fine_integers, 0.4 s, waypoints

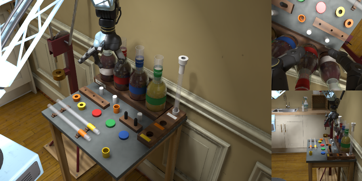R 770 69 204, -1 3 -100, -17 99 3, 55, tips 0 -40 176, 30 124 157, 0 38 178, -30 124 157. Camera -108 -548 935, 68 37 -63, 49 -87 1
76961,6898,20351,2657,-31201,-510,5474,0,-4047,17604,3034,12442,15722,0,3757,17773,-3034,12426,15698

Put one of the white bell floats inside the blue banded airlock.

78118,13044,8151,2670,-31257,-622,5481,0,-4093,17531,3034,12410,15753,0,3800,17753,-3034,12393,15747
